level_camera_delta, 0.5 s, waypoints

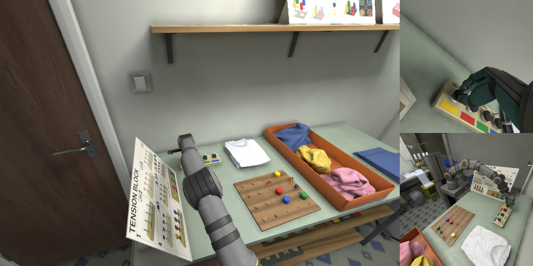R -78 616 680, 0 100 0, -7 0 100, 9, tips 11 28 104, 20 49 105, 5 50 105. Base. Camera 1482, 0 56 83, 100 0 0

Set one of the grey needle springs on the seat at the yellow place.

R510462497500499500513t501493500i500508500m500508500
